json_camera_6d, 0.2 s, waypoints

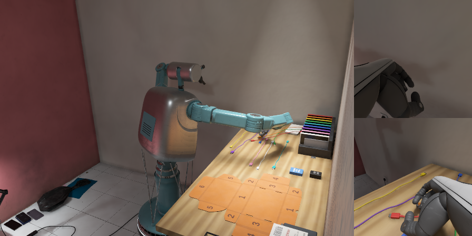R 531 110 1865, -58 74 34, 11 -34 93, 11, tips 18 29 106, 18 65 108, 6 44 74. L 214 -262 2238, 64 68 36, 17 32 -93, 5, tips 18 -32 106, 18 -62 108, 6 -43 74. Base. Camera 804, -5 -94 -34
{"right": {"position": [0.531, 0.110, 1.865], "rotation": [-0.811, -0.573, -0.118, 0.106, -0.343, 0.933], "gripper": 0.011, "thumb": [0.018, 0.029, 0.106], "index": [0.018, 0.065, 0.108], "middle": [0.006, 0.044, 0.074]}, "left": {"position": [0.214, -0.262, 2.238], "rotation": [0.748, -0.658, -0.088, 0.174, 0.323, -0.930], "gripper": 0.005, "thumb": [0.018, -0.032, 0.106], "index": [0.018, -0.062, 0.108], "middle": [0.006, -0.043, 0.074]}, "base": [0.000, 0.000, 0.000]}

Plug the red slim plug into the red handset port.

{"right": {"position": [0.523, 0.117, 1.868], "rotation": [-0.814, -0.559, -0.157, 0.054, -0.342, 0.938], "gripper": 0.010, "thumb": [0.018, 0.029, 0.106], "index": [0.018, 0.065, 0.108], "middle": [0.006, 0.044, 0.074]}, "left": {"position": [0.214, -0.262, 2.238], "rotation": [0.748, -0.658, -0.088, 0.175, 0.323, -0.930], "gripper": 0.006, "thumb": [0.018, -0.033, 0.107], "index": [0.018, -0.063, 0.107], "middle": [0.006, -0.043, 0.073]}, "base": [0.000, 0.000, 0.000]}
